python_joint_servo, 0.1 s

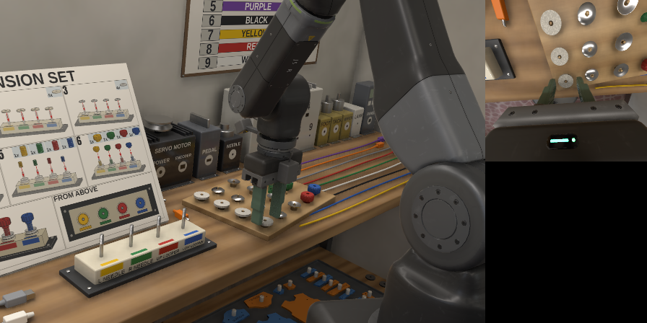R joints -22 43 103 0 34 -11, 470 92 37, 0 0 -100, 54 -84 0, 41. Torso joints 462. Base. Camera -448 431 492, 90 -28 -34, -25 -96 11
arm.servo_j([-0.376, 0.757, 1.803, -0.003, 0.585, -0.191])
arm.gripper.move(0.041)
torso.move(0.462)
base.move(0.000, 0.000, 0.000)

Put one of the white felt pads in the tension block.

arm.servo_j([-0.378, 0.769, 1.803, -0.007, 0.574, -0.184])
